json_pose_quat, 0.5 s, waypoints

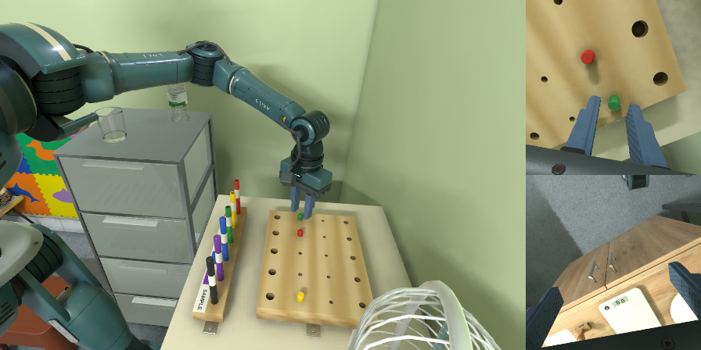R 306 -295 312, 0 0 -100, 0 100 0, 110. L 449 444 29, 0 0 -100, -92 40 0, 28. Base. Camera 568 -106 483, -31 78 -54, 93 38 2
{"right": {"position": [0.306, -0.295, 0.312], "rotation": [0.000, 0.001, 1.000, 0.000], "gripper": 0.110}, "left": {"position": [0.449, 0.444, 0.029], "rotation": [0.000, -0.549, 0.836, -0.002], "gripper": 0.028}, "base": [0.000, 0.000, 0.000]}

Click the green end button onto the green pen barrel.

{"left": {"position": [0.450, 0.444, 0.015], "rotation": [0.001, -0.549, 0.836, -0.003], "gripper": 0.021}}
